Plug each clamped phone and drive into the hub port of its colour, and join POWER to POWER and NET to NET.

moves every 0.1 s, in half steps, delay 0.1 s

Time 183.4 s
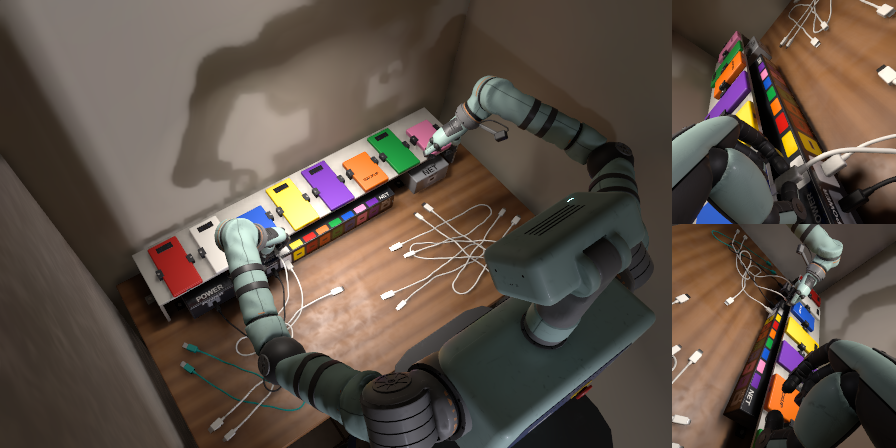C557 R569758464497600508406500467011t514522590i514556591m505537563e653726434 L470795417494600504429499430003t513472591i515452591m505462552e482755334

hold
L498500499
L497498501
L499498502
L498500503
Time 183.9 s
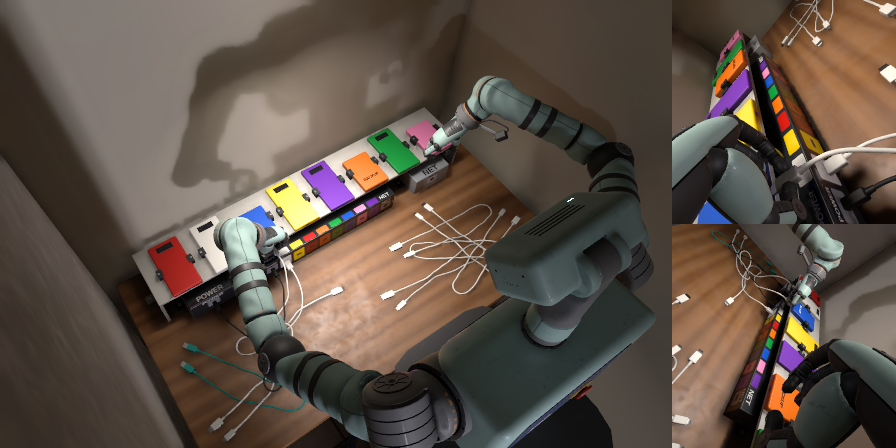C557 R569758464497600508406500467011t514522590i514556591m505537563e653726434 L470794417494600504429499430003t513472591i515452591m505462552e482754335

L498502503
L499500502
L499500502t501493497
L497502501t502492497i502508496
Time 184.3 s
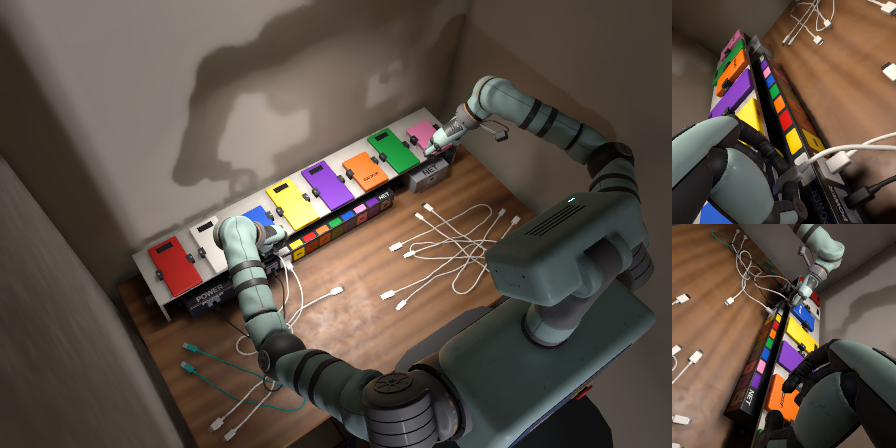C557 R569758464497600508406500467011t514522590i514556591m505537563e653726434 L470794418494600504429499430003t514472591i515452591m505462552e482754336

L497502501t502490496i502509495
Lt501489495i502510494
hold
L500502500t500488495i501511493
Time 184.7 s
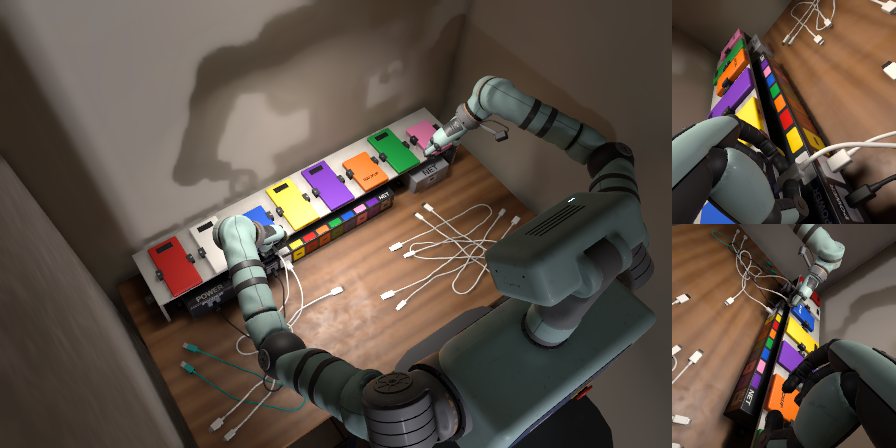C557 R569758464497600508406500467011t514522590i514556591m505537563e653726434 L469794418494600504429499430002t515472591i516452591m505462552e482753336

Li502511493
hold
hold
hold
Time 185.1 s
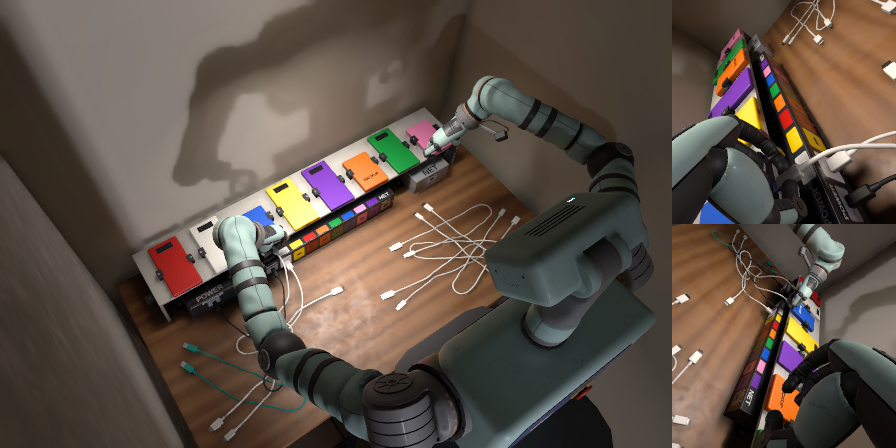C557 R569758464497600508406500467011t514522590i514556591m505537563e653726434 L469794418494600504429499430002t514471591i516451592m505462552e482753336

hold
hold
hold
L497500501500506500500
L494500501500512500500t503483490i504516488m500500501
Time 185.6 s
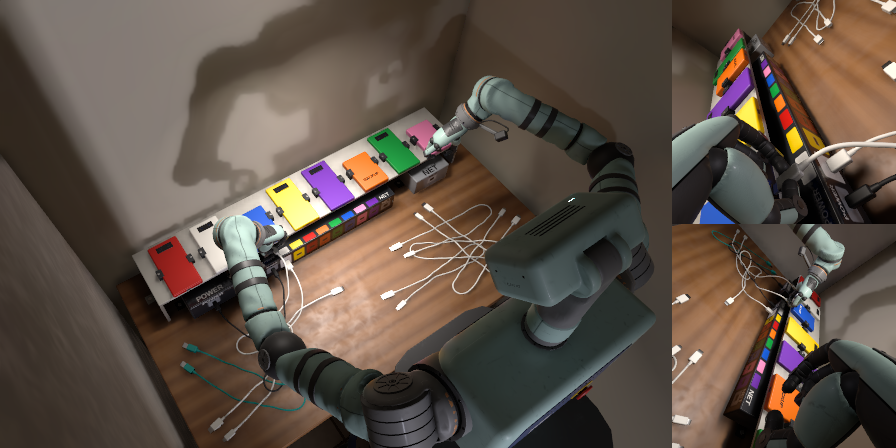C557 R569758464497600508406500467011t514522590i514556591m505537563e653726434 L469794418494600504429499430002t514471591i515451592m505462552e482753336

L495500504500514500500t503479486i505520484
L495500504500516500500t503479486
L495500504500518500500i505521483
L495502504500516500500t501480488m500500499
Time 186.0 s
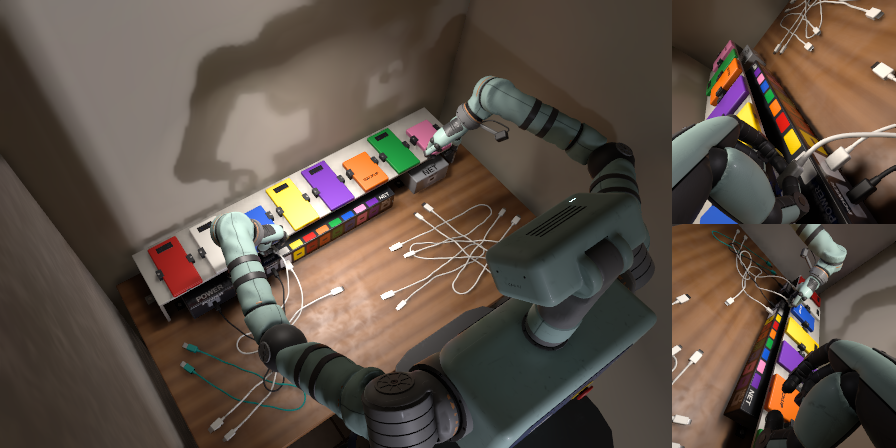C557 R569758464497600508406500467011t514522590i514556591m505537563e653726434 L469794419495600504422498438001t517470589i515451591m505462553e482750339

L495500504500500500500
L495500504500484500500
L493502503500478500500
L492502504500476500500
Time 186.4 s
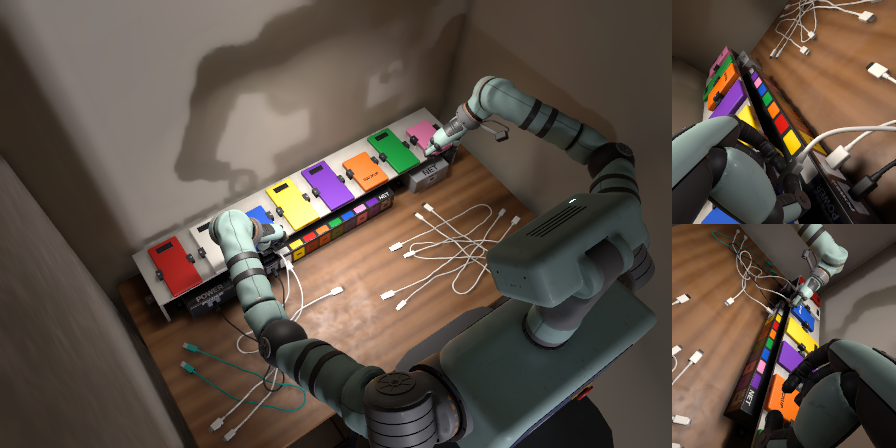C557 R569757464497600508406500467011t514522590i514556591m505537563e653727434 L469794419494600504421498438000t518470589i516451591m505462552e482750340

L491502506500488500500
L491502506501504498500
Lt500479487i505521485
L491502506500502500500
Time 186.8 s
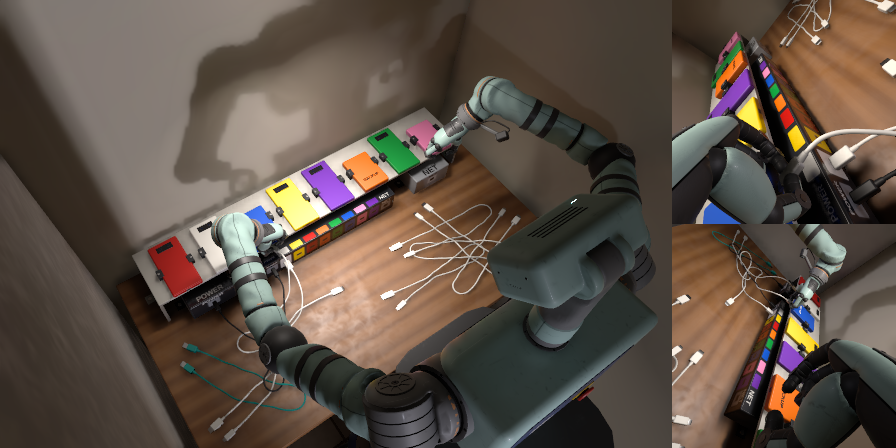C557 R570757463497600508406499467011t514522590i514556591m505537563e653727434 L468794419494600505426499433000t519469589i516451591m505462552e482751339

hold
hold
L496502499499498497500t498482489i505520485
L498502496t498484491i504518488
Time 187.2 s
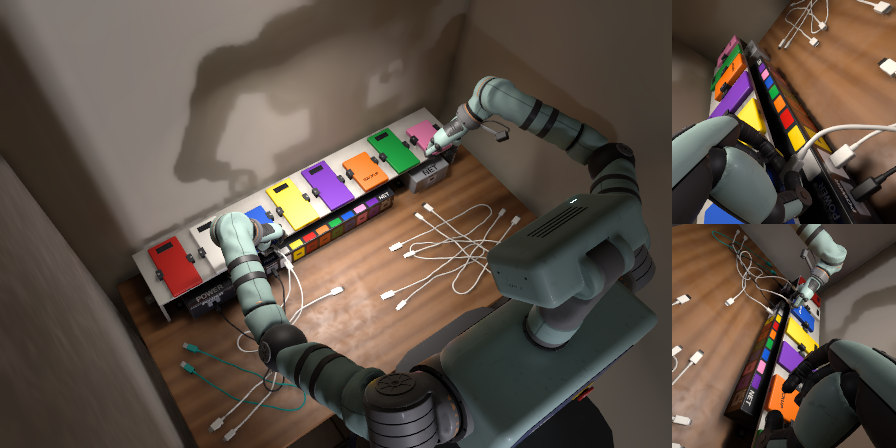C557 R570757463497600508406499467011t514522590i514556591m505537563e653727434 L468794419494600505425499434000t520468589i515451592m505462552e482751339

L499502494t498486492i504517489
L503502492t497488493i503515490
L506502487t497489494
L510502482t498489494i503514491
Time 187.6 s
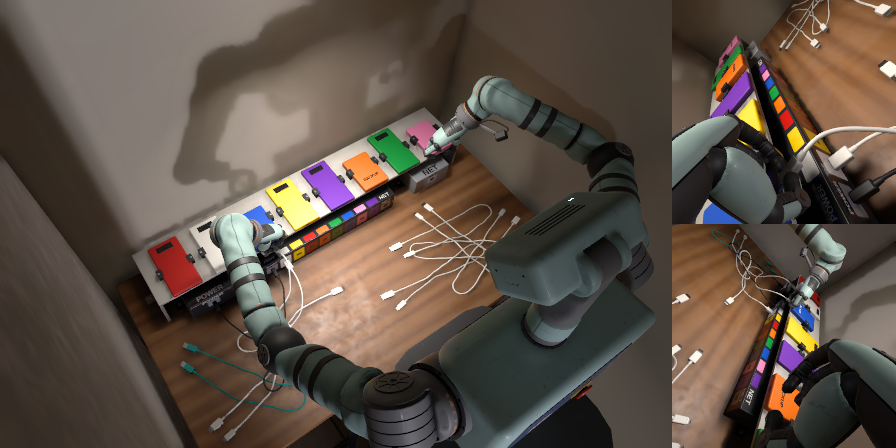C557 R569758464497600508406500467011t514522590i514556591m505537563e653727434 L469794419495600505425499433000t518469589i515451592m505462552e481752338

L518502484t499492497i502510494
L526500486t500496498i501507496
L528500490
L523502494
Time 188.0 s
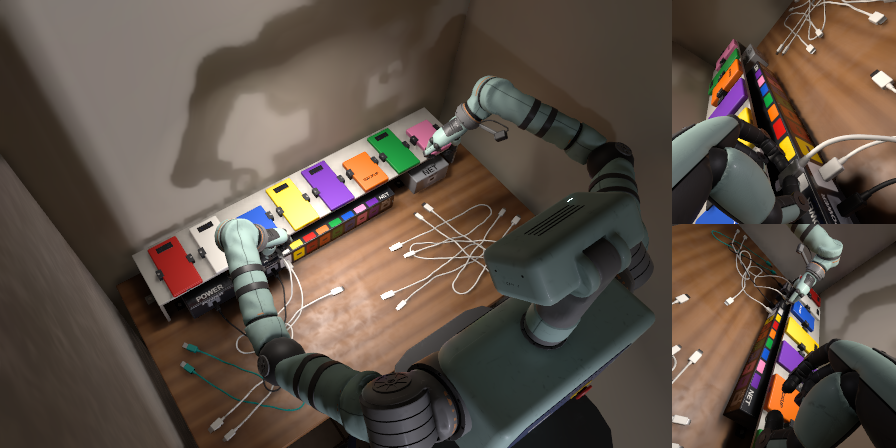C557 R569758464497600508406500467011t514522590i514556591m505537563e653726434 L472794416495600505426499433001t517470590i517451593m505462552e482756333

L514502497i500506497
L504502498501500498500
hold
hold
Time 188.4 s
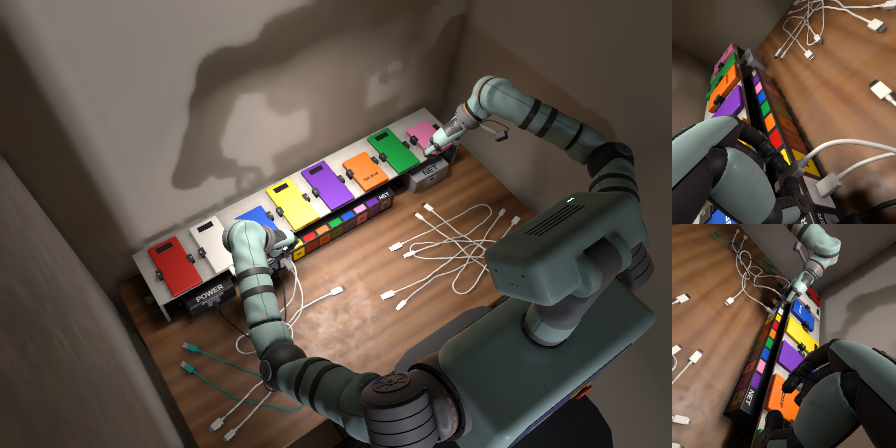C557 R569758464497600508406500467011t514522590i514556591m505537563e653726434 L476794415495600505426500433002t517471590i515451592m505462552e483757332

hold
hold
L510500485502506501500e506510492
L522500471502512501500
L539500457503524502500
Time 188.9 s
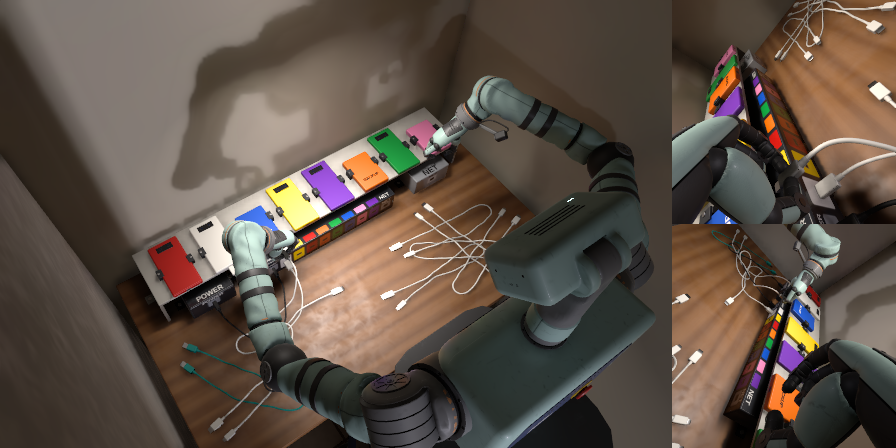C557 R569758464497600508406500467011t514522590i514556591m505537563e653726434 L476794414495600506424500435002t517471590i515451592m505462552e483758331

L554504450507538505500t501493497
L557510466508548506500t501492496i501507496
L556514490509554504500t502491496i502508496
L552516509511558502500t501492497i501507497
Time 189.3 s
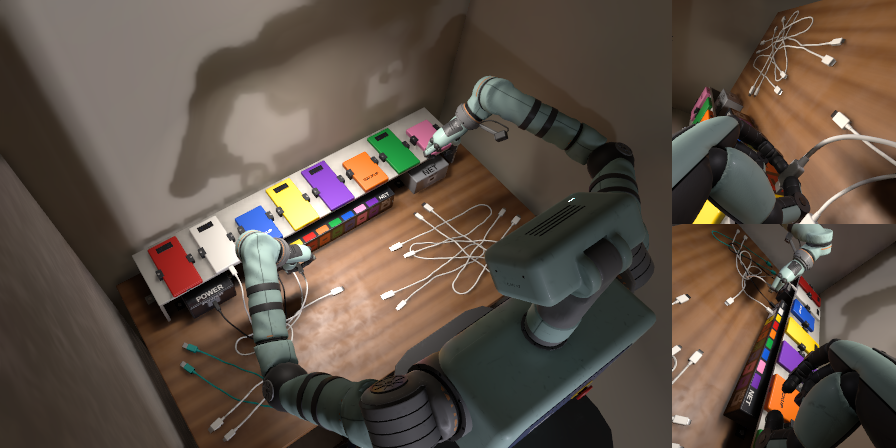C557 R569758464497600508406500467011t514522590i514556591m505537563e653726434 L487795406494599512410500456002t517471590i515451592m505462552e484763324

L548518518511558502500i501508496
L547518520512556501500i501507496
L544522520511556498500t501492496i502508495e528490551
L539540517511554498500t501491496i502509495e534490553
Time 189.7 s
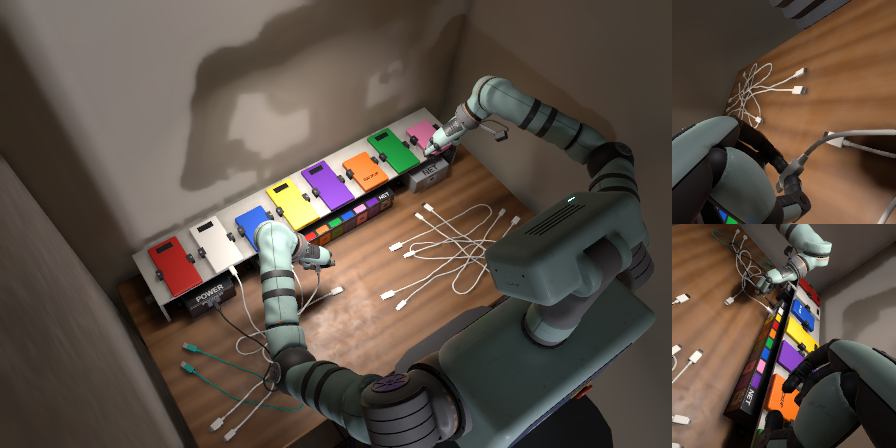C557 R569758464497600508406500467011t514522590i514556591m505537563e653726434 L498799410500598522400500499001t518470590i515451593m505462552e488761332

L531558514510550500500t501490495i502510494e537488549
L520568509508540498500t501488494i502511493
L511572502507530497500
L506556499504518501500i502511494
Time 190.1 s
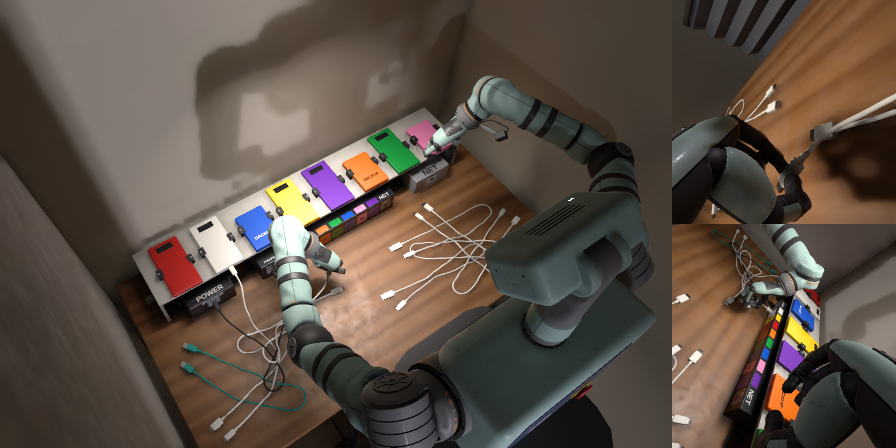C557 R569758464497600508406500467011t514522590i514556591m505537563e653726434 L505810413511596527407501536001t519470590i515451592m505462552e496759344

L501534498503510502500t500489494i501512493
L499516497
Lt500493497i499509496
Lt500491496i499510495
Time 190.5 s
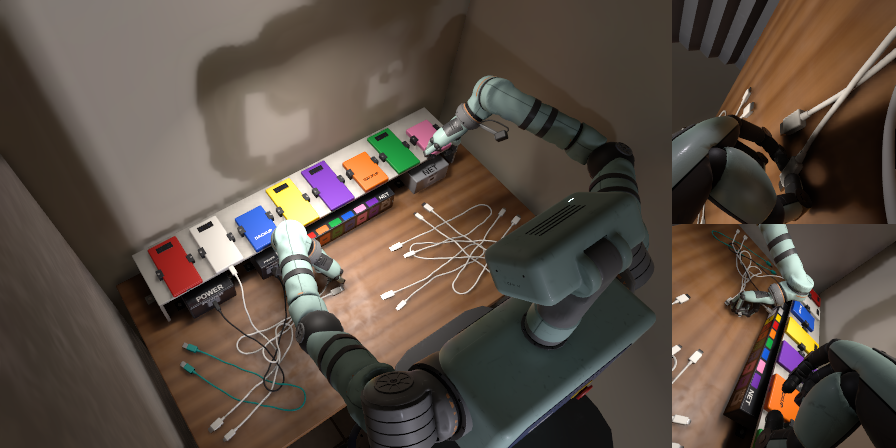C557 R569758464497600508406500467011t514522590i514556591m505537563e653726434 L506818414514595528411500545001t519470589i518451592m505462552e499756348

Lt501490495
Lt501488494
L501502498500500500500
hold
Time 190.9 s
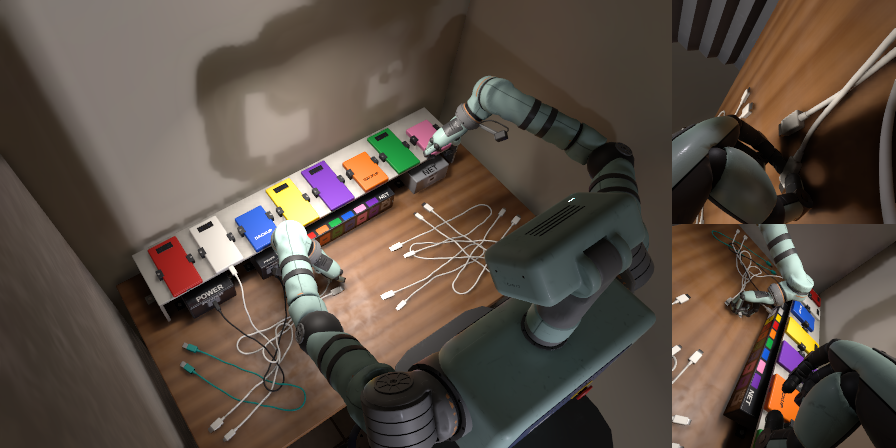C557 R569758464497600508406500467011t514522590i514556591m505537563e653727434 L506818413514595528411500545001t520470589i515451592m505462552e499756348

hold
hold
L501502498500500500500
hold
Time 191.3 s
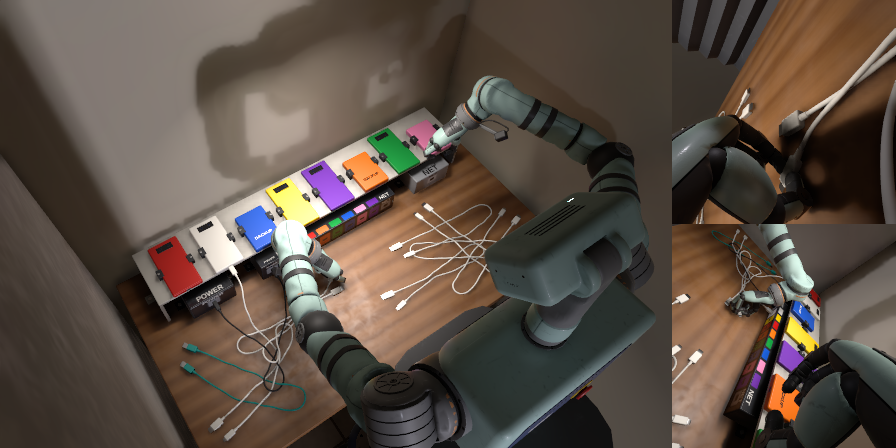C557 R569758464497600508406500467011t514522590i514556591m505537563e653726434 L506818413514595528411500546000t520469589i515451592m505462552e499756348

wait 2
Lt499490495
L498502499t500495498i501505498
L497504498500498500500t500501500i500501500
Li500499500
Lt500502500i500498500
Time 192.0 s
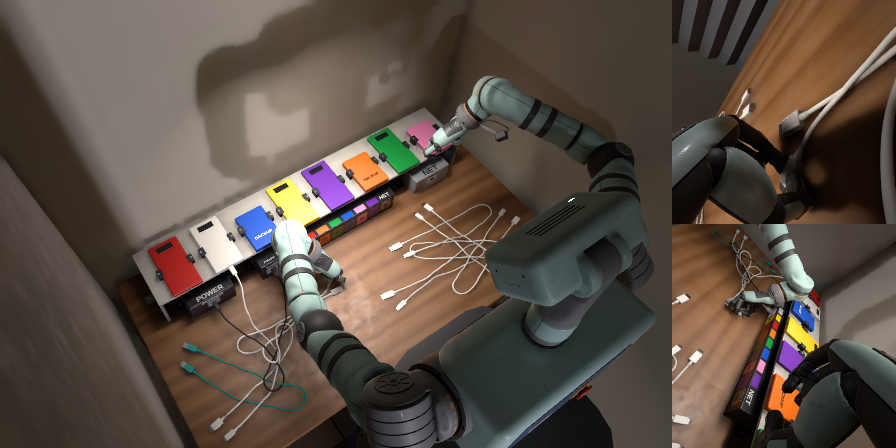C557 R569758464497600508406500467011t514522590i514556591m505537563e653726434 L506818413514595527411500546001t520470590i515450592m505462552e499756349

Lt500502500i500497500
Lt500503500i499496500
L499504497t500505501i499495500
hold
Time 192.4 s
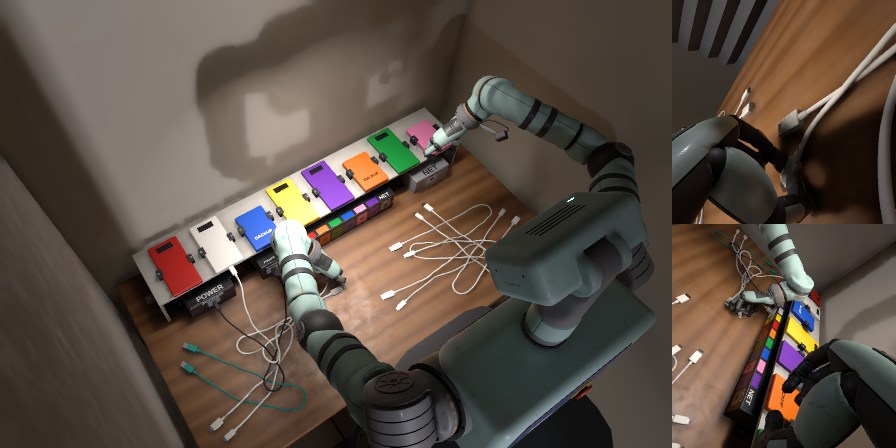C557 R569758464497600508406500467011t514522590i514556591m505537563e653726434 L506818413514595527411500545004t520472589i515448591m505462552e499756349

Lt500505501i499496501
Li499497501
L498502499
L497498498
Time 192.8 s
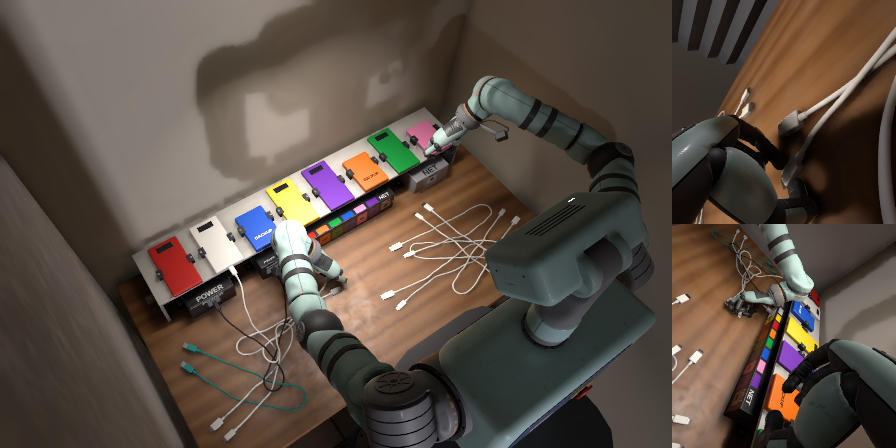C557 R569758464497600508406500467011t514522590i514556591m505537563e653726434 L506818413514595527411500545010t520476589i515445591m505462552e499756349

L498484499
L498462499t494499500i500502499m500501510
L498444503t495493498i501507497m500501508
L497432508t496498500i501503499m500501508
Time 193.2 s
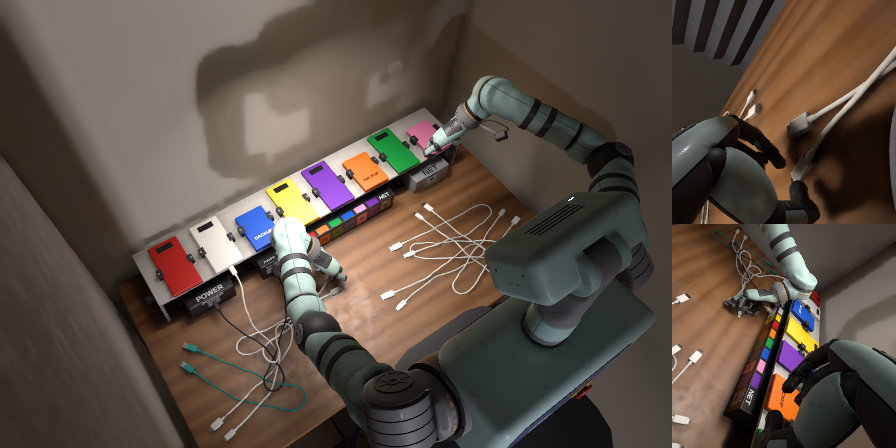C557 R569758464497600508406500467011t514522590i514556591m505537563e653726434 L505814414514595527411500545012t519478590i514443592m505463554e498757347

L499440509t499500501i500499501
L500460507m500500502
L501478503t499502501
hold
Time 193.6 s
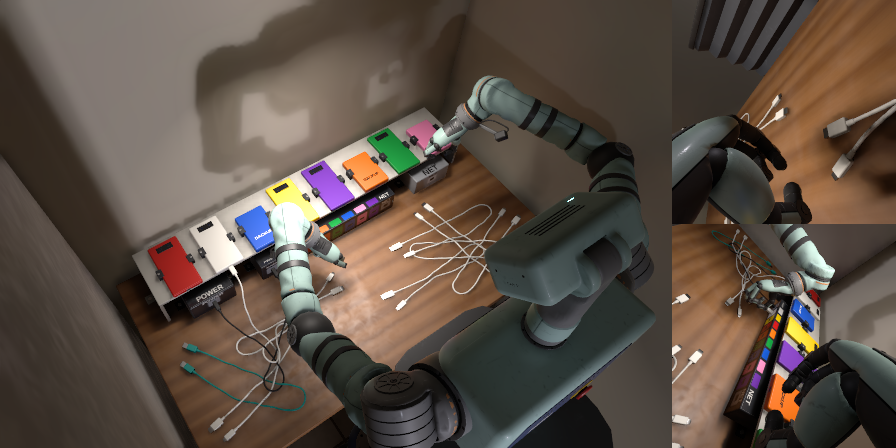C557 R569758464497600508406500467011t514522590i514556591m505537563e653726434 L505801416514595527411500545008t515475590i515445591m505464562e495755347

L499500497
hold
hold
hold
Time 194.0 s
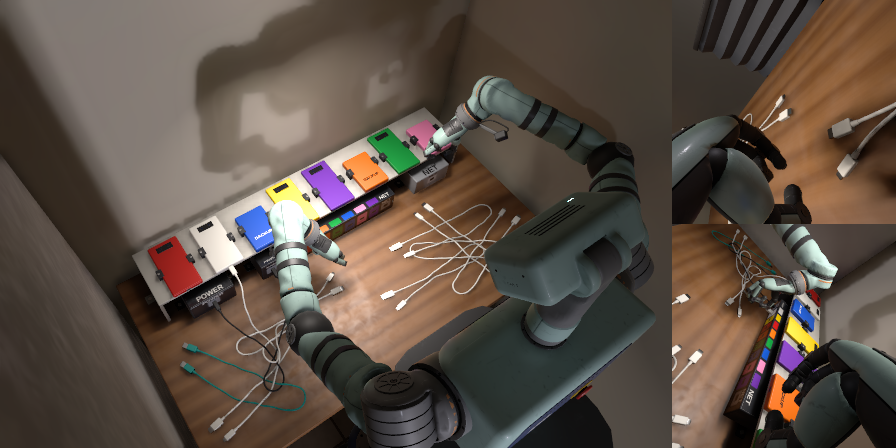C557 R569758464497600508406500467011t514522590i514556591m505537563e653726434 L505800416514595527411500545010t514476591i515445592m505463562e494754347

L499532487496498502500
L497562476492496504500
L497570476492498504500
L496564481492498504500
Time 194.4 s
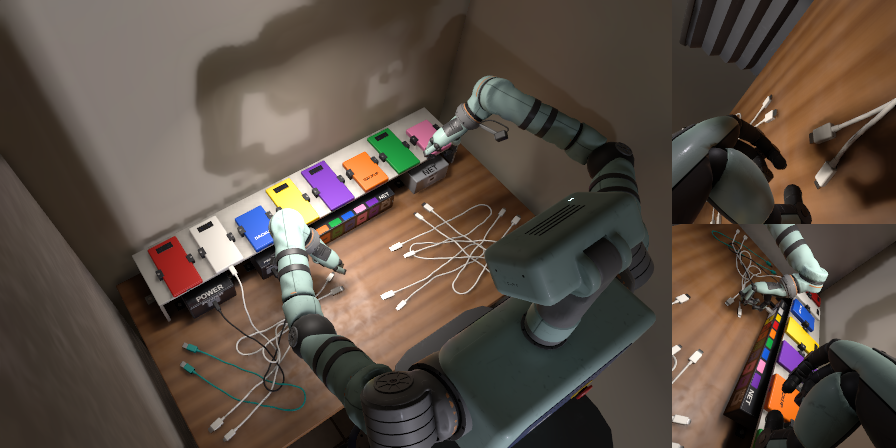C557 R569758464497600508406500467011t514522590i514556591m505537563e653726434 L504809413512596524410500544010t514476591i515445592m505463562e496756346

L499548487
L500532493
L501518496499500502500
L499510497
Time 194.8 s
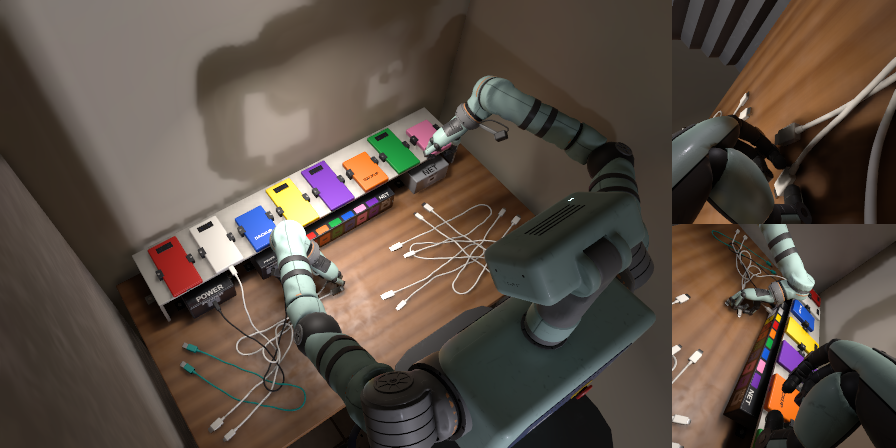C557 R569758464497600508406500467011t514522590i514556591m505537563e653726434 L504819410510597521410500543009t514476591i515445591m505463562e498757347

L498508499
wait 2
Lt501498500i500502501
Lt500495500i500504501
hold
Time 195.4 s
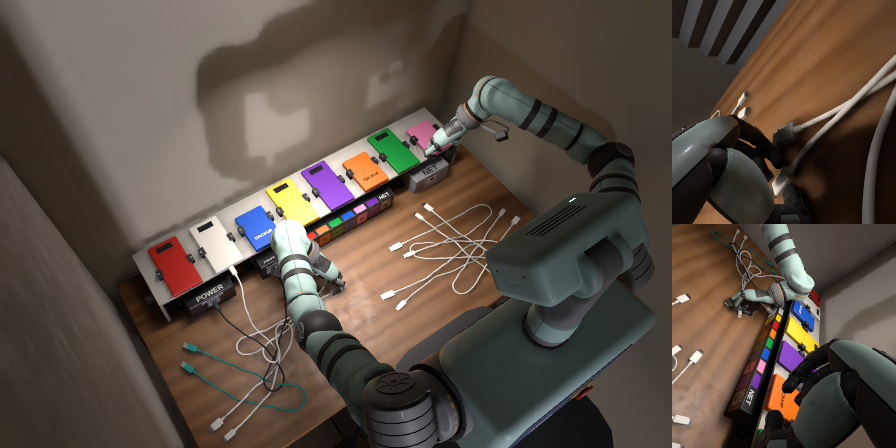C557 R569758464497600508406500467011t514522590i514556591m505537563e653727434 L504819411510597520410500543009t514476590i515444591m505463562e498756348

Li500504501
Li500504501
L499506497
Lt501502500i500501500
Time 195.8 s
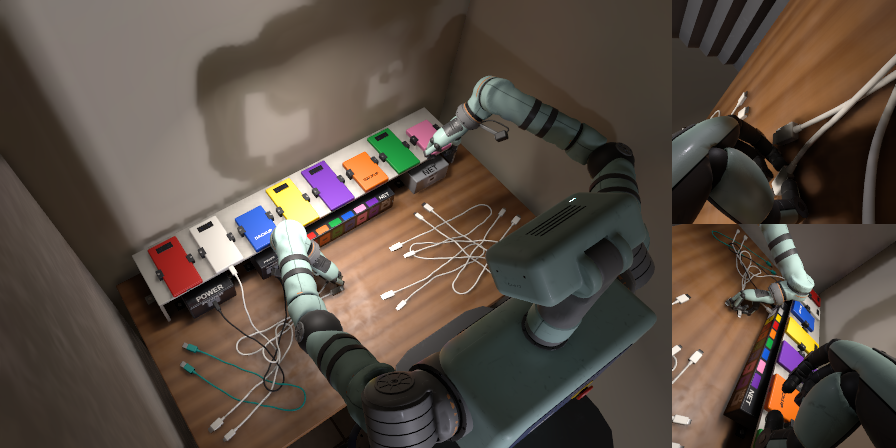C557 R569758464497600508406499467011t514522590i514556591m505537563e653727434 L504819411510597520410500543003t514472590i515448591m505463562e498756348

Lt501497498i501504498m500500498
Lt502492496i502509496m500500497
Lt502490495i502509496
Lt501489495i501510496m500500497
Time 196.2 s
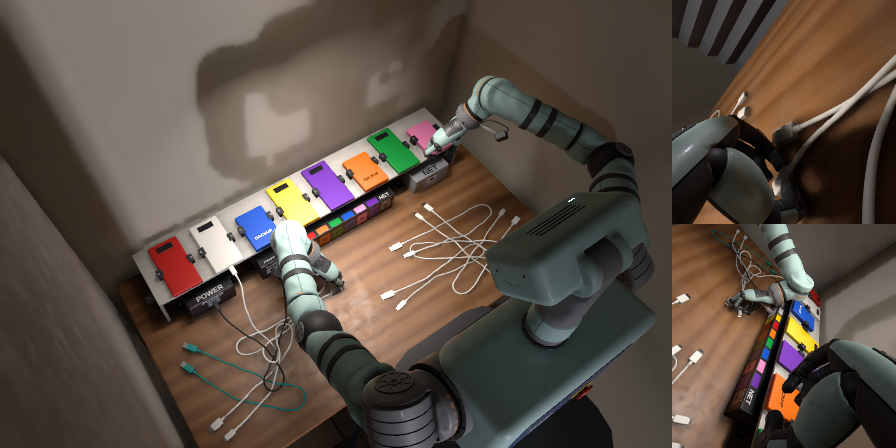C557 R569758464497600508406500467011t514522590i514556591m505537563e653727434 L504819411510597520410500543002t515471589i516450590m505463560e498756348

L499500497i501511496
L499494497m500500497
L498480499t501488495i502511495
L501472498t501492496i502508496m500500497
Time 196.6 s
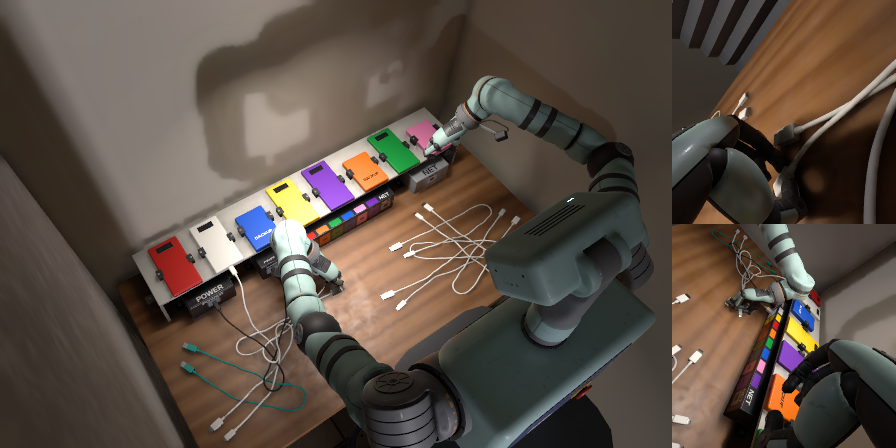C557 R569758464497600508406500467011t514522590i514556591m505537563e653727434 L504818410510597520410500543002t515471590i515450591m505463557e498756348

L501482498t501495498i501505498
L499494497m500500498
Lm500499498
hold
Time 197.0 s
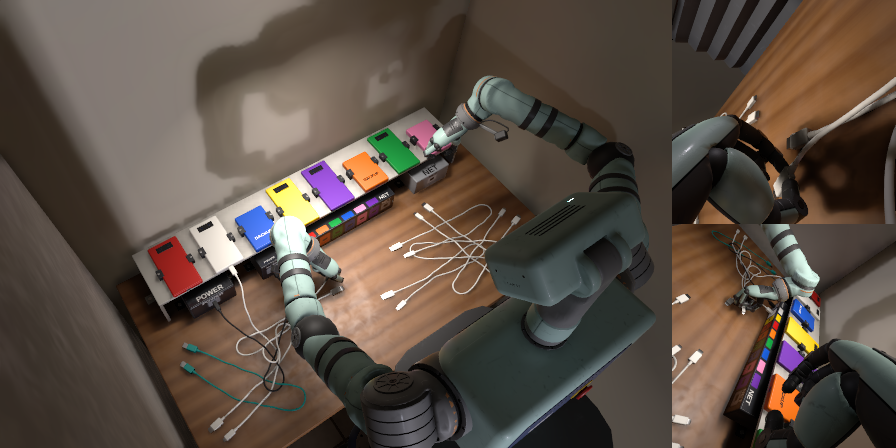C557 R569758464497600508406500467011t514522590i514556591m505537563e653726434 L504814410510597520410500543002t515471590i515450591m505463554e497757346

L501498498501498498500
L498484499501492498500
L495468497502484501500
L483452496503466499500
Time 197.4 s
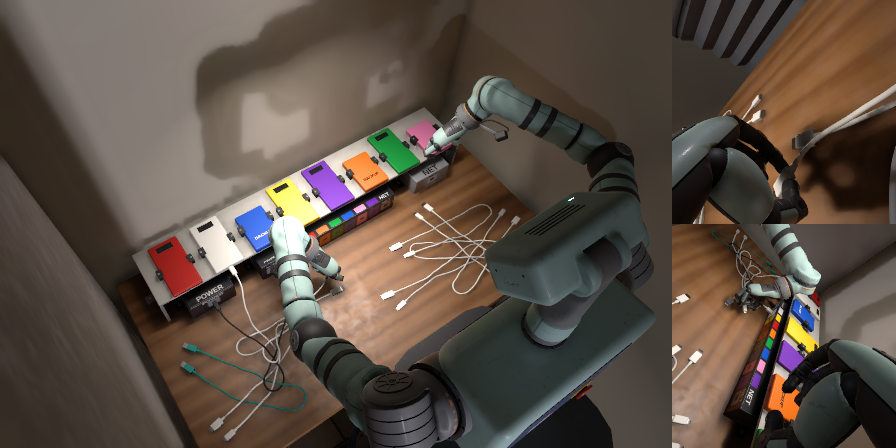C557 R569758464497600508406500467011t514522590i514556591m505537563e653726434 L503811411509597521408500539002t515471590i515450591m505462553e496758345

L470444494504450498500i501506497
L455452491506442499500t500493497i501507496
L446462490506436499500t501492496i502508495
L444468491506436499500t501490495i502509495
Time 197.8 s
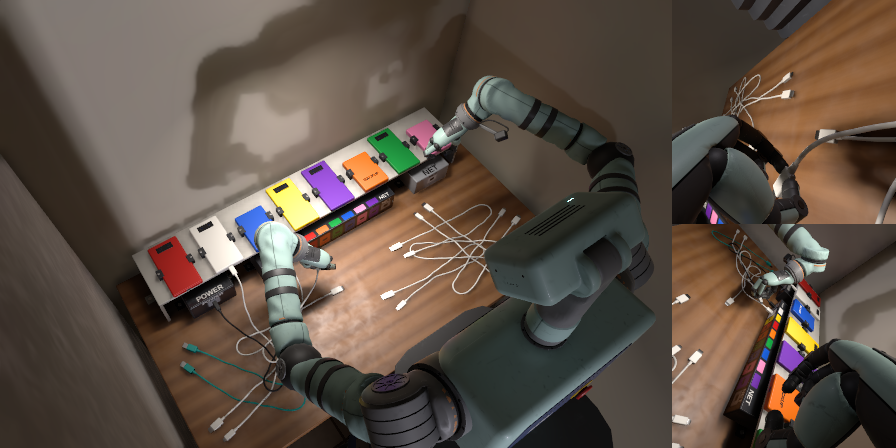C557 R569758464497600508406500467011t514522590i514556591m505537563e653726434 L495800410500596526400499501002t515471590i515450591m505462553e490762333

L442472492504438501500t501489494i502510494
L447478503504442501500t501488494i501511493e500514471
L453488512504448501500t501492496i501508495m500500499
L468498515503464502500t501491496i502509495
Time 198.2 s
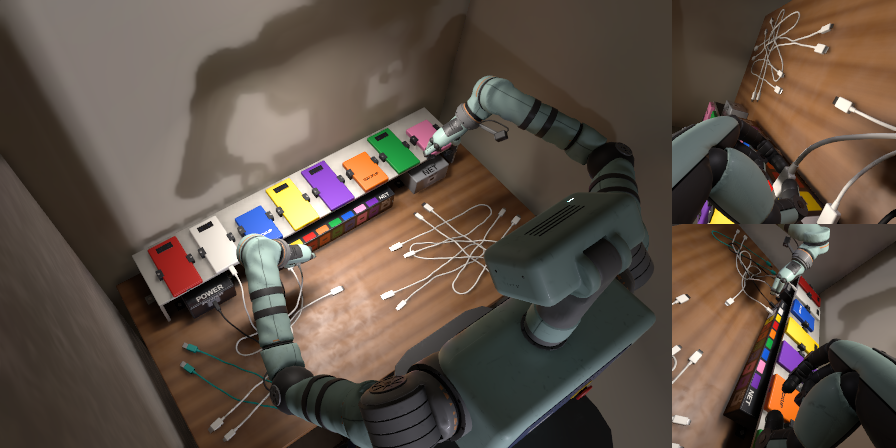C557 R569758464497600508406500467011t514522590i514556591m505537563e653726434 L483794410487596527410500456002t515471590i515450591m505462553e487766323

L483504515503480502500t501489494i502510494
L493504507502490501500t501490495i502509495
Lt500494497i501506497
L501500498t500495498i501505497
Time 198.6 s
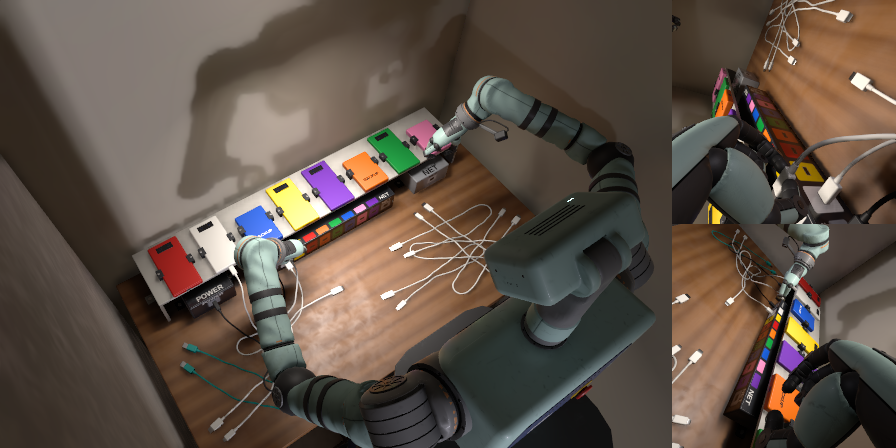C557 R569758464497600508406500467011t514522590i514556591m505537563e653726434 L479794412483595526417500444002t515471590i515450591m505462552e488767323

hold
hold
L484502501497502498500
L469504506496502495500
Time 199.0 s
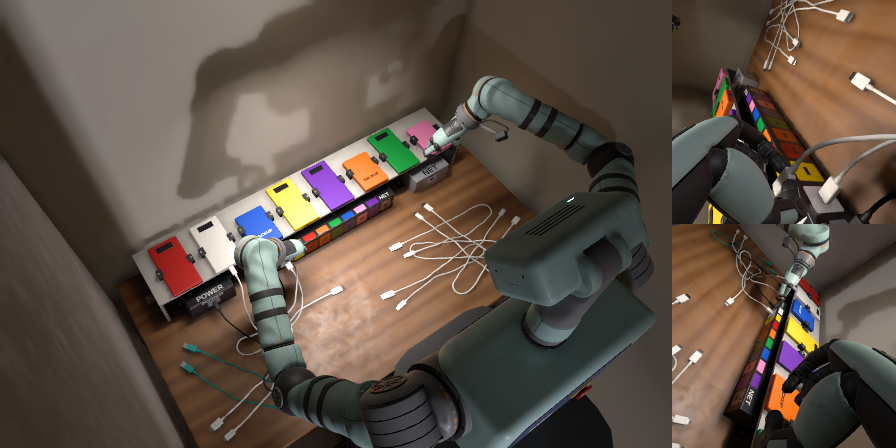C557 R569758464497600508406500467011t514522590i514556591m505537563e653726434 L479794412483595525417500444002t514471590i515450591m505462552e488767323

L464504510495502494500
L469502513495502494500
L480500511i501506497
L490500508498500499500i501505497
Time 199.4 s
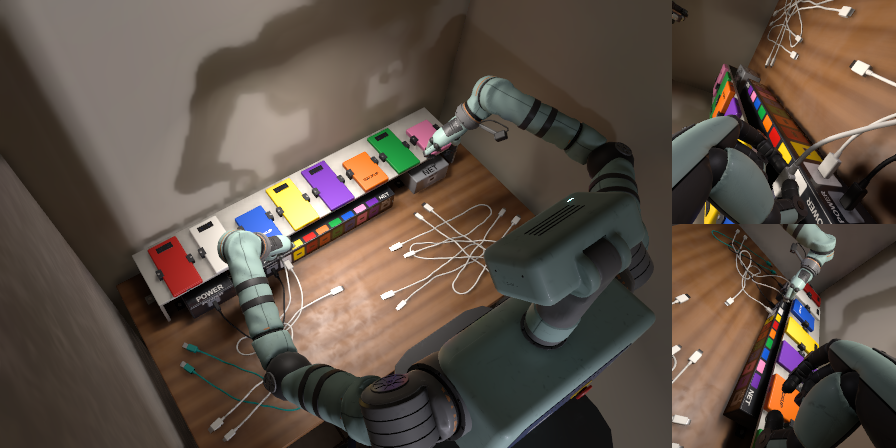C557 R569758464497600508406500467011t514522590i514556591m505537563e653726434 L471795415488597522416502445002t514471590i515450591m505462552e485761329

L495500504
hold
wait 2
L498500499
L497500501
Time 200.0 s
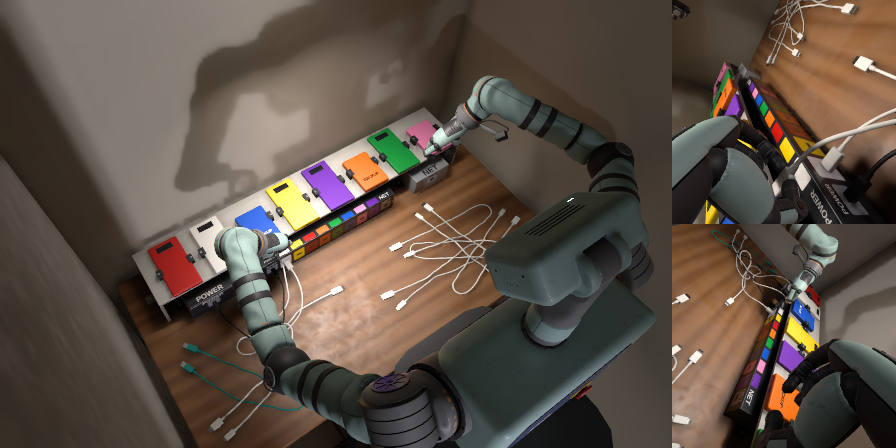C557 R569758464497600508406500467011t514522590i514556591m505537563e653726434 L470795416488597521416502445002t514471590i515450591m505462552e484760331

L496502502
L498502503
L499500504
L498500503i501506497
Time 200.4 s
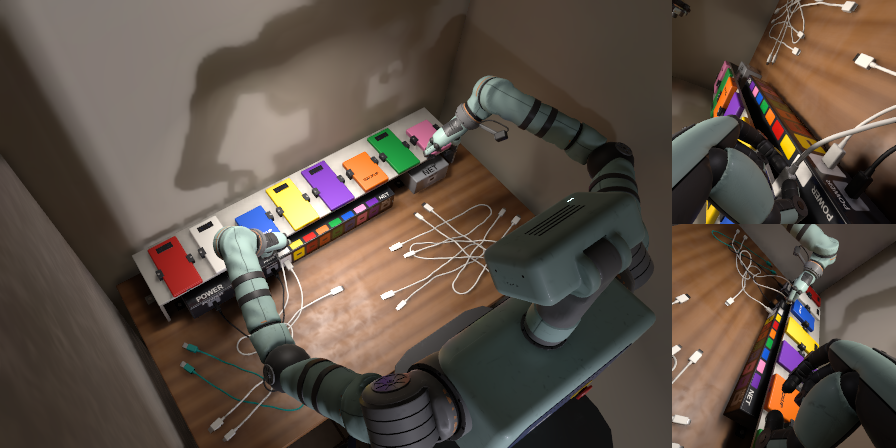C557 R569758464497600508406500467011t514522590i514556591m505537563e653726434 L470795417488597521416502445002t514471590i515450591m505462552e484759332

L496500502t500493497i501507497
Lt500492496i501508496
Lt501491495i502509495
L499500502t501489495i502510494
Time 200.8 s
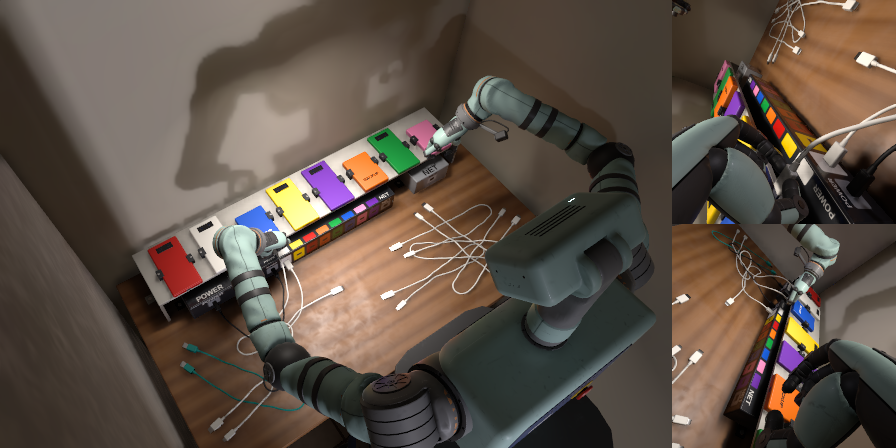C557 R569758464497600508406500467011t514522590i514556591m505537563e653726434 L469795417488597521416502445002t515472590i515450591m505462552e484758333

Lt501488494i503511493
hold
Lt500488494i501512493
Lt501493497i494507496
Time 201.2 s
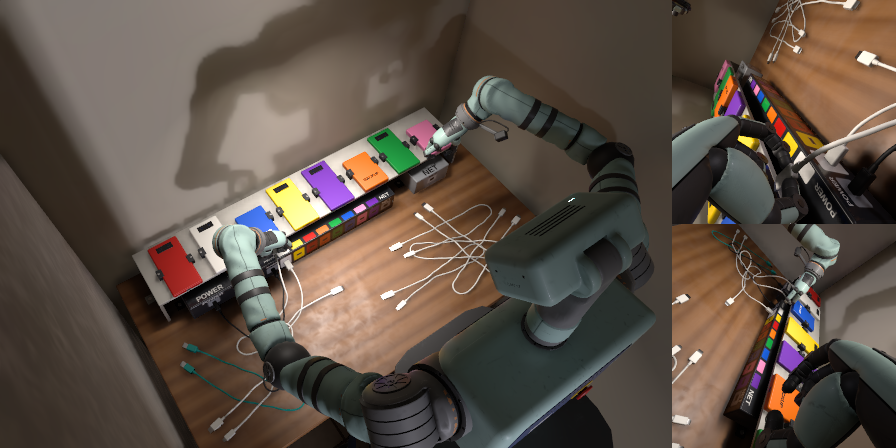C557 R569758464497600508406500467011t514522590i514556591m505537563e653726434 L469795417488597521416502445000t514470589i523452590m505462552e484758333

Lt503497499i495505497
Lt503496500i501509495
Lt501494498i502510494
Lt500496499i501507497
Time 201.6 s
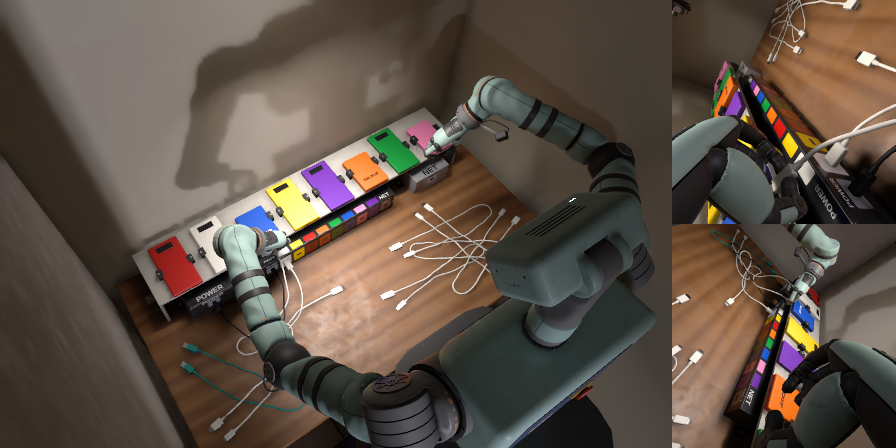C557 R569758464497600508406500467011t514522590i514556591m505537563e653726434 L469794417488597521416502445001t515470590i515450591m505462552e484758333

Lt500494498i501507496
Lt500493497i502508495
Lt500491496i502510494
L500502500t500495498i501506497
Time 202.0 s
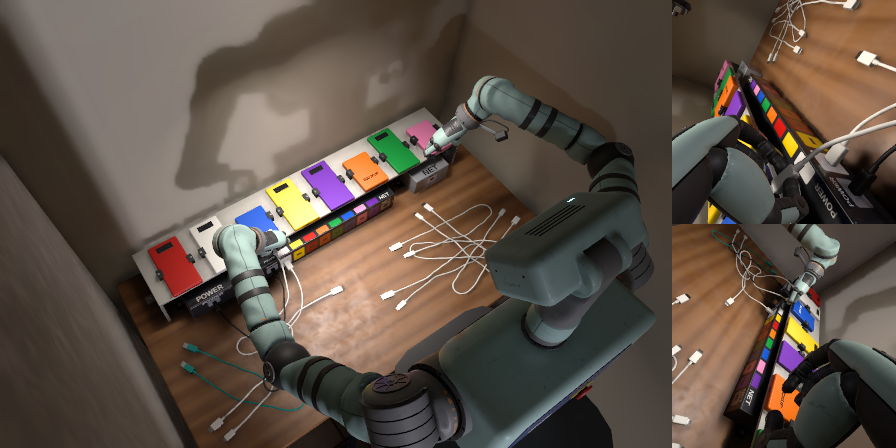C557 R569758464497600508406500467011t514522590i514556591m505537563e653726434 L469794417488597521416502445002t516471590i515451591m505462552e484758333

hold
Lt500494498i502507496
Lt500493497i502508495
L501502498t500491496i502510494
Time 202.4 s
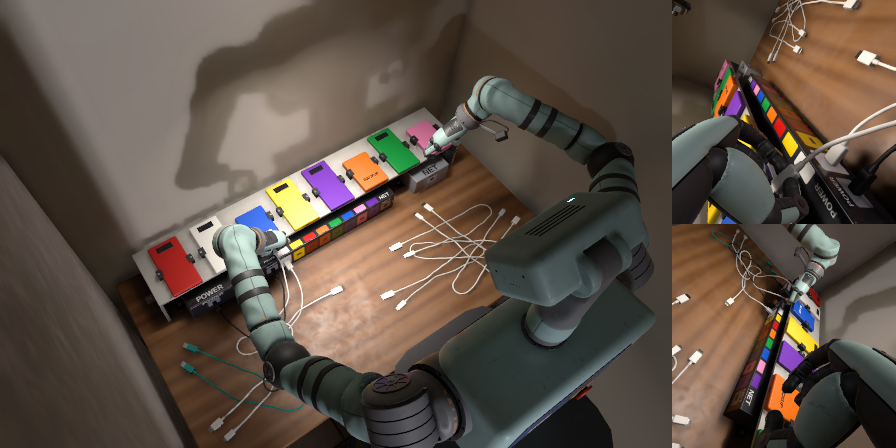C557 R569758464497600508406500467011t514522590i514556591m505537563e653726434 L469795418488597521416502445002t516471590i515451591m505462552e484758333

L503502495t500493496i501508495
L506500492493502495500t499494497i500507496
L503500492473502479500t500496499i500506497
L500502493461500469500
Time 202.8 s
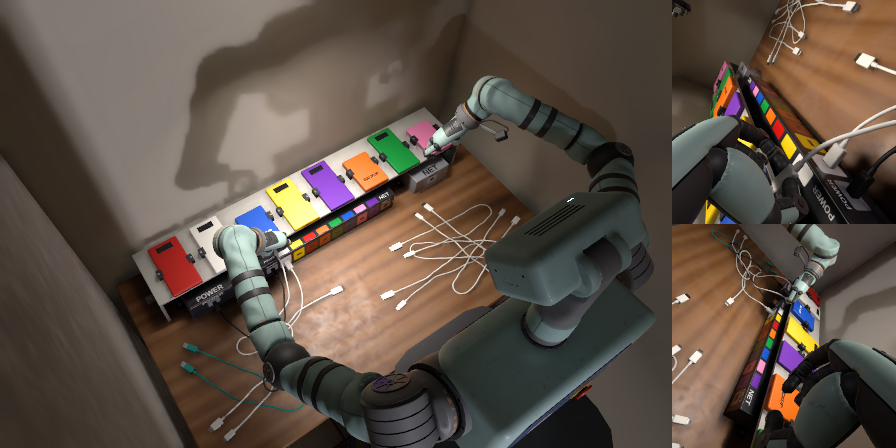C557 R569758464497600508406500467011t514522590i514556591m505537563e653726434 L470795417490598519416502445002t515471590i516451591m505462552e484758333

L501500496473500479500t500495498
L501498498490500493500t500493497i501508496
L501500496498500499500t500494497i501506496
L501500496t500495498i501506497
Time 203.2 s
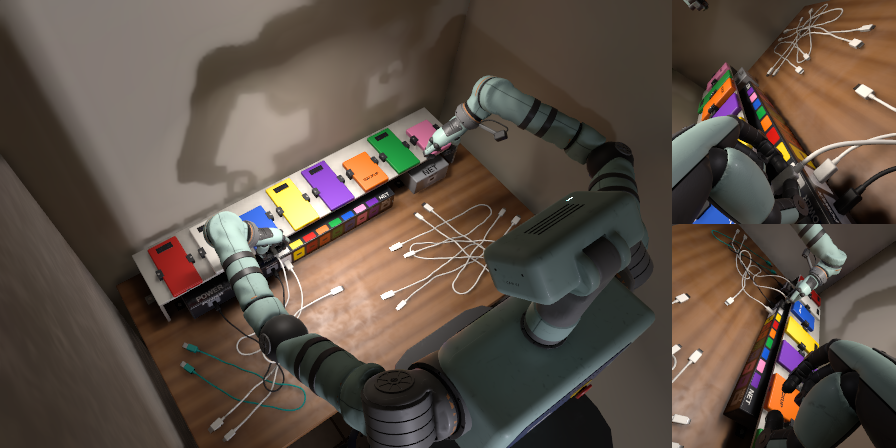C557 R569758464497600508406500467011t514522590i514556591m505537563e653726434 L470795416505600500417504445002t515471590i515451591m505462552e482748342

hold
hold
L501502503
L499500504
